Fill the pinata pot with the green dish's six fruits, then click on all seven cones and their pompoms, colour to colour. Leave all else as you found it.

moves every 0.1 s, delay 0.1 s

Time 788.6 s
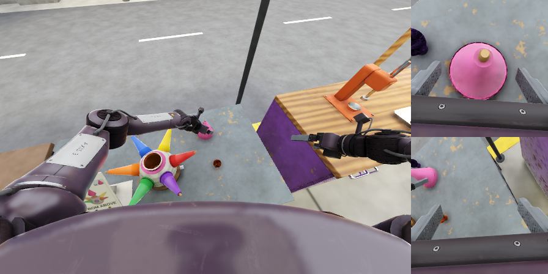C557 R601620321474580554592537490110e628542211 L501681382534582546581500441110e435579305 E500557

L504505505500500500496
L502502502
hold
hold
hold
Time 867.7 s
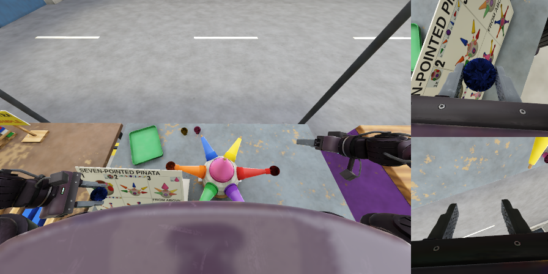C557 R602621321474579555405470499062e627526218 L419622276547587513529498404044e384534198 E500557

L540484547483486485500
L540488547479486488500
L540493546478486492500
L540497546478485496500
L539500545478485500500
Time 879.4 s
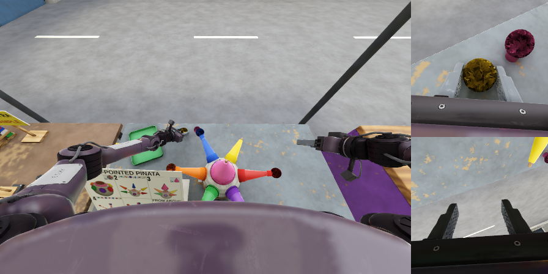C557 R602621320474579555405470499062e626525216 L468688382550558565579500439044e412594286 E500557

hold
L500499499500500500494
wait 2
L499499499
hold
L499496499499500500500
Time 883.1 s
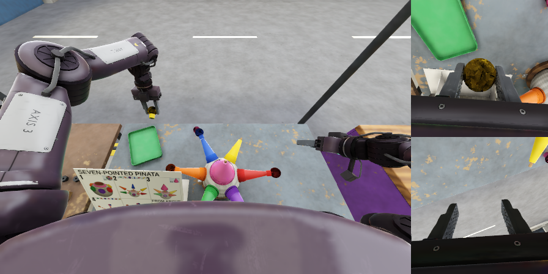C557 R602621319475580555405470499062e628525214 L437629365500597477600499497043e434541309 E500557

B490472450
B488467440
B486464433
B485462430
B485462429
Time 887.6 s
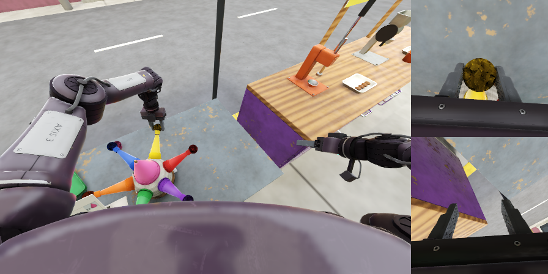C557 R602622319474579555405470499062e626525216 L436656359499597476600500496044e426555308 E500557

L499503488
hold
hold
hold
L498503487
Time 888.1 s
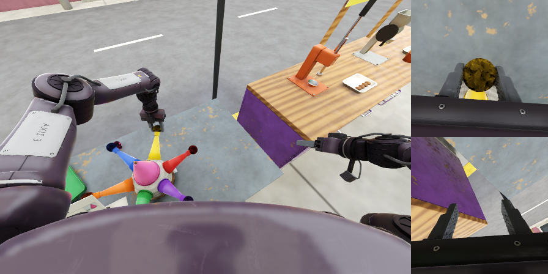C557 R602622319474580555405470499062e626525215 L436656358499597478600500496044e423554307 E500557

L498504484
L498505483
L498506483
hold
hold
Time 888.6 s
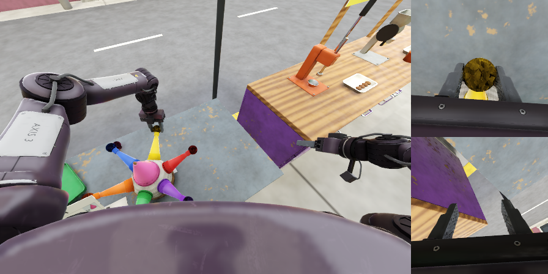C558 R602622319474580555405470499062e626525215 L436656357499598479600500496044e419553305 E500557

L499504488
L499502493
L499501497
L500499500
L500499500
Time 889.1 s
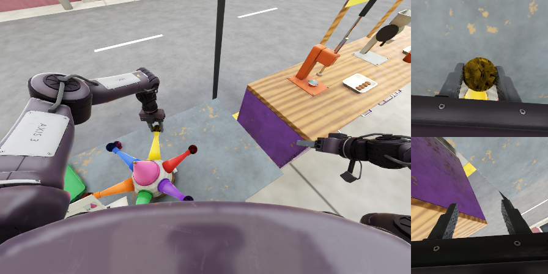C557 R602621319474579555405470499062e626525216 L436656358499597477600500496044e424555308 E500557

hold
L499498500
hold
hold
L499497500500500500518
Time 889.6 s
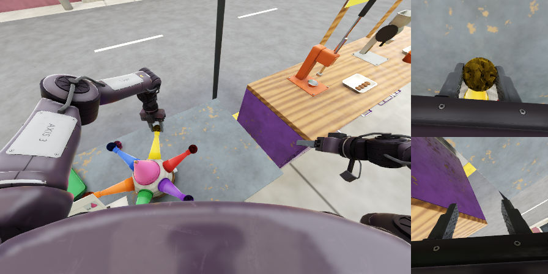C557 R602621319474579555405470499062e626525216 L436656358499597476600500496044e426556308 E500557

hold
hold
hold
hold
L499500497
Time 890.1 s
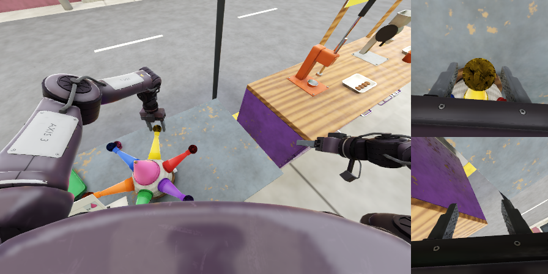C557 R602622319474579555405470499062e626526216 L436656359498597476600501496062e426556308 E500557

hold
hold
hold
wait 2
L498499499
hold
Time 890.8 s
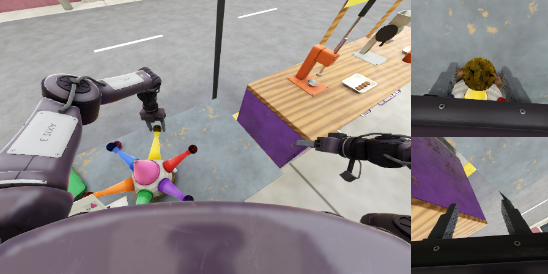C557 R602622319474579555405470499062e626525216 L436656359499597476600500496062e426556308 E500557

hold
hold
L500479503
L496460507501500499500
L480464503506502498500
L462478495511504497508
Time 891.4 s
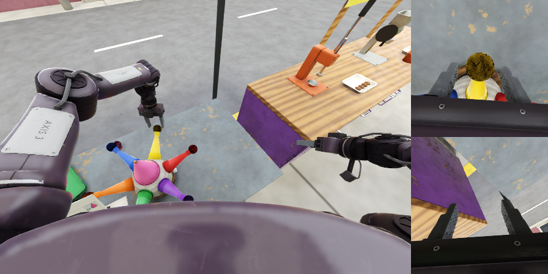C557 R602622319474579555405470499062e626525216 L435647361499597477600500496062e425551308 E500557

L450488491513505496500
L445496489512506496500e446490465
L445502488510506497500e458495467
L447505488509506498500e465500468
L448509488507506498500e471507471
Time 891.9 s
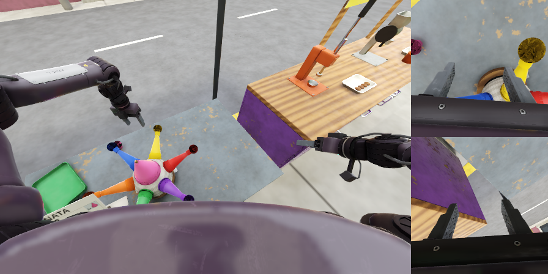C557 R602621320474579555405470499062e627526217 L407642357504600499599496484070e392543288 E500557

L448512488507506498500e477513473
L447516488508505498500e480512474
L448519488509505498500
L451525490510506498500
L456531491511506498500
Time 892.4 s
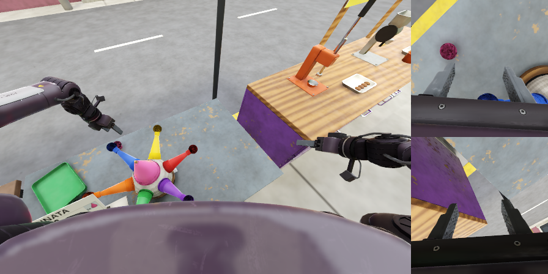C557 R602622320474579555405470499062e627526217 L378651351509599514596495473070e380550273 E500557

L465535494511505499500
L474538497510504499500
L485536500508504499500
L495530501507503500500
L500518501505502500500
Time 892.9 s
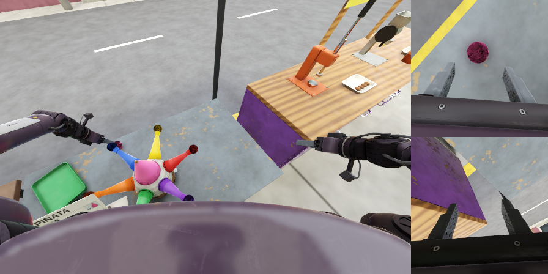C557 R602622320474580555405470499062e627526217 L363671349513595529593499463070e381561271 E500557

L501506499
hold
hold
hold
hold
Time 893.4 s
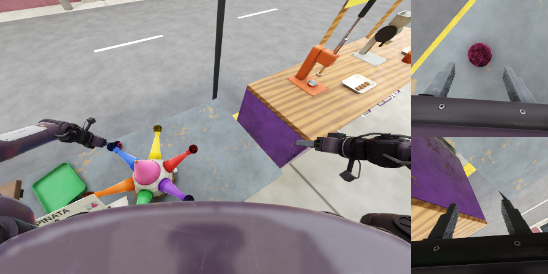C557 R602622320474580555405470499062e627526217 L363674349513594532593500462070e380562271 E500557

L501499500
L502499501
L502499501
hold
hold
L503511503
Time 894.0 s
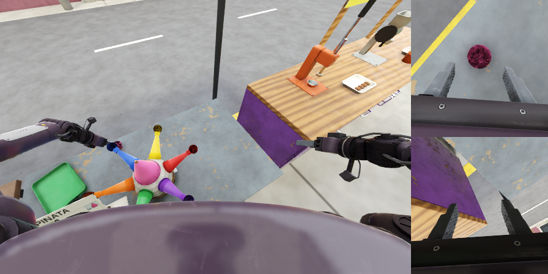C557 R602622320474580555405470499062e627526217 L363674350513594532593500462070e381562271 E500557

L504523507500500501500
L504526508
L503522507
L503517505
L502513503
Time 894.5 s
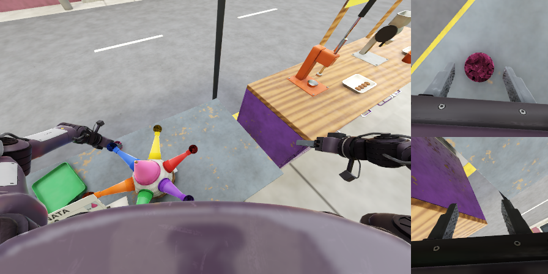C557 R602622320474580555405470499062e627526217 L365686354513594532593500462070e389573279 E500557

L502510502
L502508502500500500494
hold
hold
L500499499
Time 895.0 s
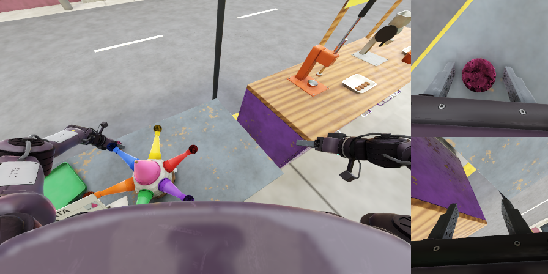C557 R602622320474580555405470499062e627526217 L365690355513594531593500462064e393577281 E500557

L500499499500500500494
hold
L500499498500500500494
hold
L500499499500500500494
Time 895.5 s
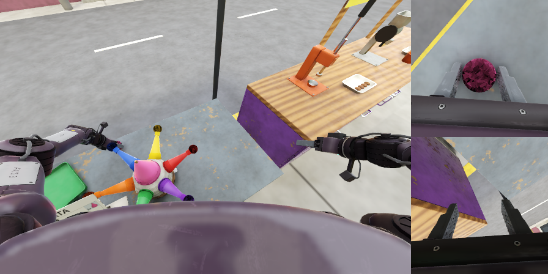C557 R602622320474580555405470499062e627526217 L365690355513594531593500462052e393578281 E500557

hold
L501499499500500500494
hold
hold
L500498498500500500494
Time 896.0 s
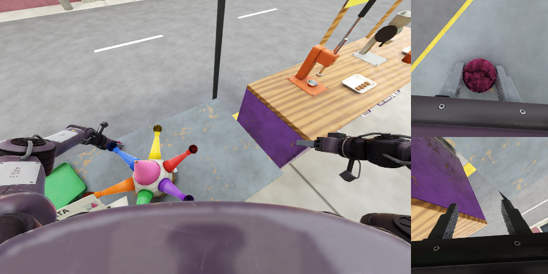C557 R602622320474580555405470499062e627526217 L365690355513594531593500462043e393578282 E500557

hold
L500499499
hold
L501499499
L501495499
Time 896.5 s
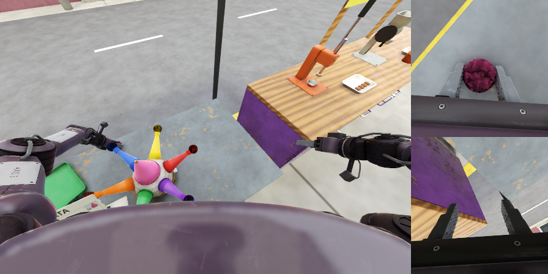C557 R602622320474580555405470499062e627526217 L365690355513594531593500462043e393578282 E500557

L500477499
L500457499
L500445498500500500500
L501441497500500500500
L501441498
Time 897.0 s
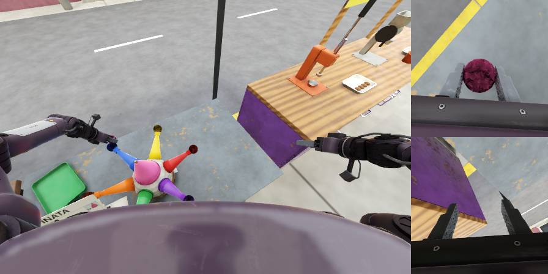C557 R602622320474579555405470499062e627526217 L365668355512594532593501463043e381560273 E500557

L501441499e488472485
L501441500e493474486
L501441499e494478487
L501441499
L500445499
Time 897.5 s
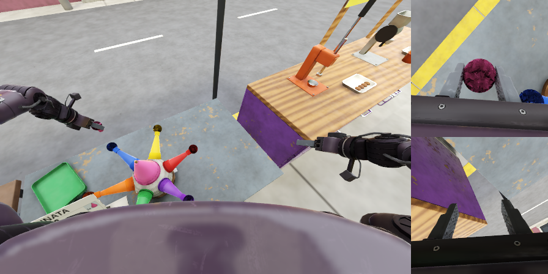C557 R602621320474580555405470499062e627526217 L365636355512594532593501463043e376547263 E500557

L500465498
L501490499
L500522500
L500546500
L500557499
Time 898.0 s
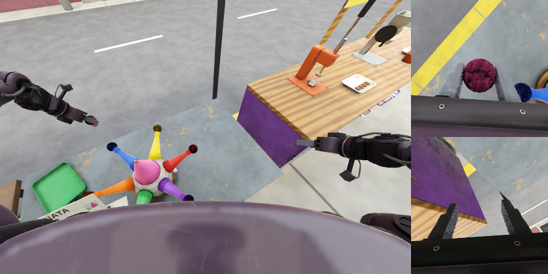C557 R602621320474580555405470499062e627526217 L365637355513594531593500462043e376548265 E500557

L499557499
L500554499e510518518
L501549498
L501540498
L501530499
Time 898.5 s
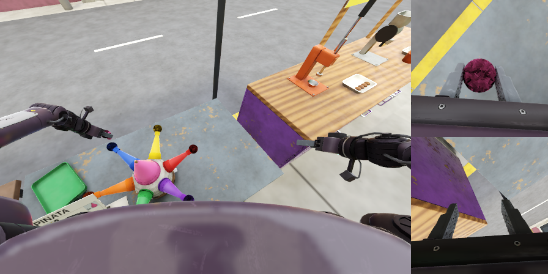C557 R602621320474580555405470499062e627526217 L365665355513594531593500462043e381558273 E500557

L501516499
L500505499
hold
hold
hold
hold
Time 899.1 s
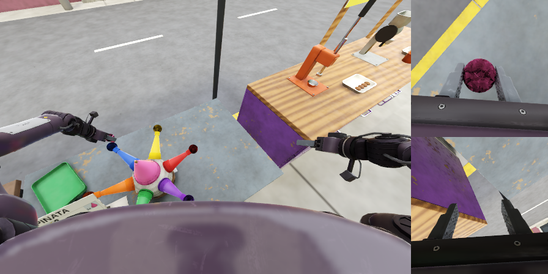C557 R602621320474580555405470499062e627526217 L365670355513594531593500462043e382561274 E500557

R500498499 L500497499
R500492499e501493502 L500491499e501492502
R500483499e501485502 L500482498e501484502
R501477498e501480501 L501476498e501479501
R501475498e501479500 L501474498e501478501
R500476499e501479501 L501475499e501478502
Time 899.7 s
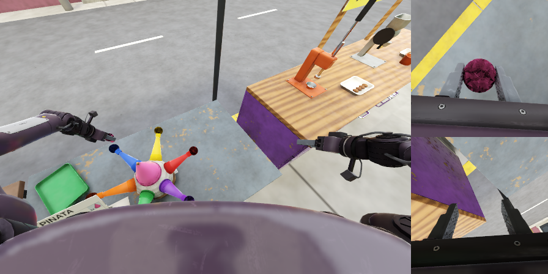C557 R602620320474579555405470499062e627524216 L365669355512594531593500462043e382559274 E500557

R500478499e501480502 L500477499e501479503
R500480499e501481502 L501479499e502481503
R500482499e502482503 L501482499e503482504
R501488499e503486505 L500488499e504487505
hold
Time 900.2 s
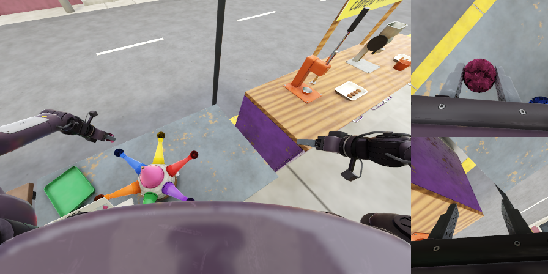C557 R602621320474580555405470499062e627525217 L365670355513594531593500462043e382560274 E500557

hold
hold
hold
hold
R500499498 L513482489499509501500
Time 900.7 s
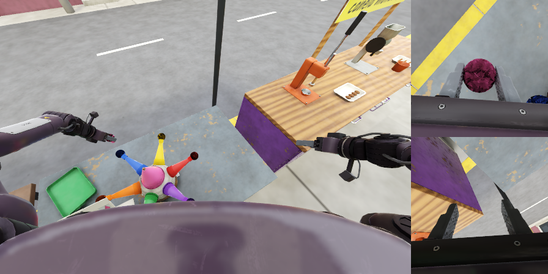C557 R602622320474580555405470499062e627526217 L365670355513594531593500462043e382561274 E500557

L526467479498517502500
L535464470497521502500
L542468466497523502500
L545471465497524502500
L545473464497524501500
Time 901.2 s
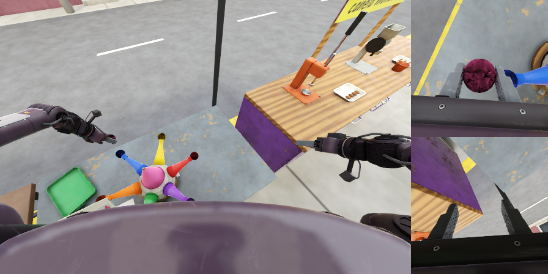C557 R602622320474579555405470499062e627526217 L382655342518596523575502433043e374550259 E500557

L546475464498524500500
L546477464499524499500
L546478464499524499500
L547478463500524499500
L548479463501524498500
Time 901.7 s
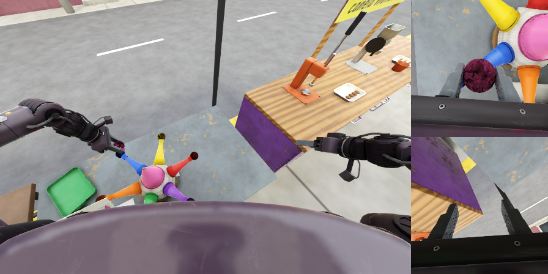C557 R602622320474580555405470499062e627526217 L407642323525596511538501408043e372550247 E500557

L547481464502523497500
L545483465501522497500
L541487467500521497500
L534494472498518497500
L526500479497513497500
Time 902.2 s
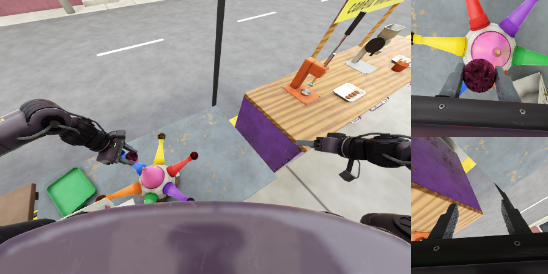C557 R602622320474579555405470499062e627526218 L431634305532595501498502400043e371550244 E500557

L514501488498507498500
hold
hold
L499500498
hold
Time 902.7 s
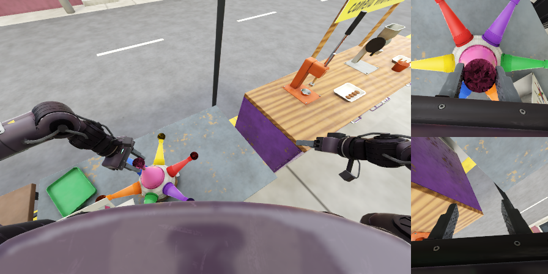C557 R602622320474580555405470499062e627526217 L436634301534594496489500401044e371550245 E500557

hold
hold
L499500499
hold
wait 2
L499505498500500502500
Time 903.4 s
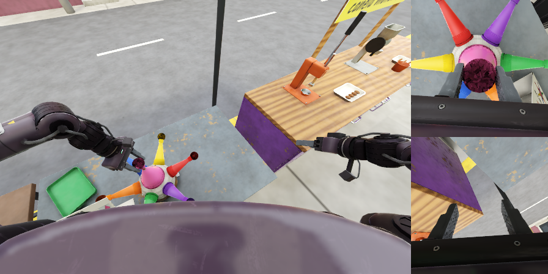C557 R602622320474580555405470499062e627526217 L436634301534594496489500401044e371550245 E500557

L499510498500500503500
L500511499
L499510499
L499509498
L500508498
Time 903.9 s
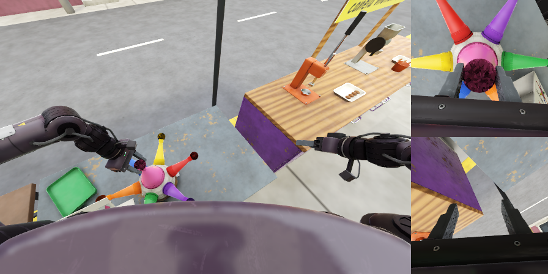C557 R602622320474580555405470499062e627526217 L436639301531595496489499401044e371550247 E500557

L500507499
L500505499
hold
hold
hold
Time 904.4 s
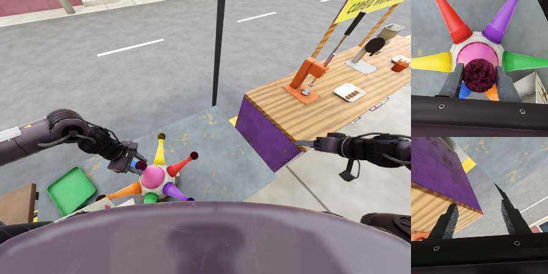C557 R602622320474579555405470499062e627526218 L436641301531595496489500401044e371551249 E500557

hold
hold
L499506498
L499507498
L499507498
L499508498
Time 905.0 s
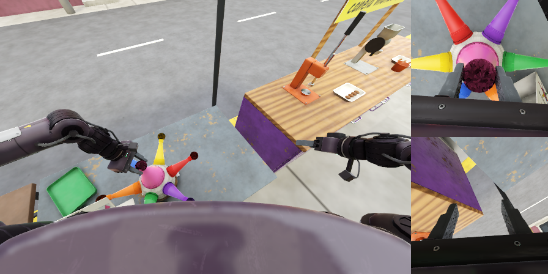C557 R602622320474579555405470499062e627526218 L436641301532595496489500401044e371551249 E500557

hold
hold
L499505498499500501500
L499502498
L499499498
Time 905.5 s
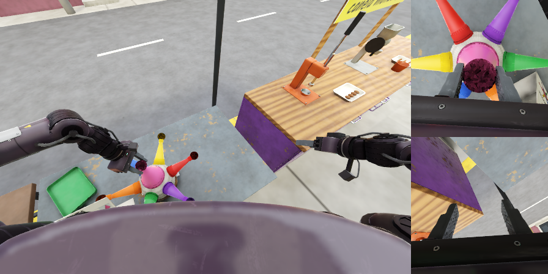C557 R602622320474580555405470499062e627526218 L436641301531595496489500401044e371551248 E500557

L499497498
L499496498
hold
hold
L500498498499500500518
L500499498
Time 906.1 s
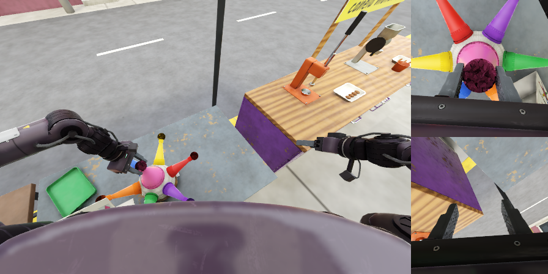C557 R602622320474580555405470499062e627526217 L436641300531595496489500401044e372551247 E500557

hold
hold
hold
hold
hold
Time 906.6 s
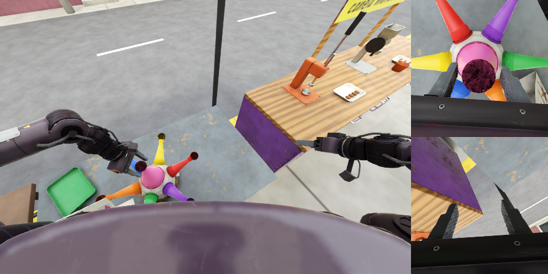C557 R602622320474579555405470499062e627526217 L436641301531595496489499401062e372551248 E500557

hold
hold
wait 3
Re500501501 Le500506499
hold
hold
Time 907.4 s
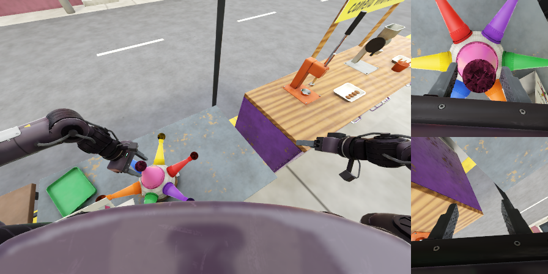C557 R602621320474580555405470499062e627526217 L436641301531595495489499401062e371552248 E500557

Re501501502 Le500505500
hold
hold
Re501501500 Le500506500
hold
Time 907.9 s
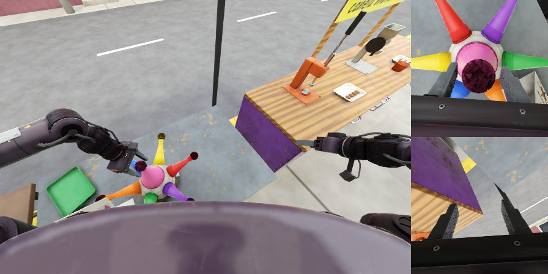C557 R602622320474580555405470499062e627526217 L436641301531595496489499401062e371554247 E500557

hold
Re501501500 Le500506500
hold
Le501506499
hold
